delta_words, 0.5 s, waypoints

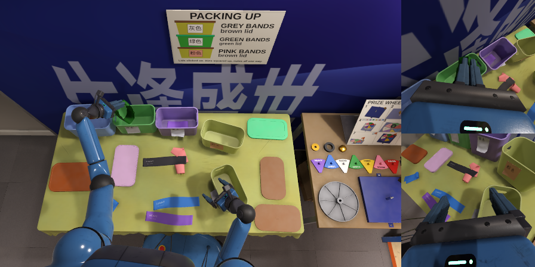R 60 1252 235, -55 62 56, 72 0 70, 94. L -397 1183 645, 55 60 58, 73 0 -69, 6. Base. Camera 2247, 0 93 38, 100 0 0

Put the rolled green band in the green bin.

L right 2 down 101 away 3 tipnear 1 tipleft 1 close 2 B500500500
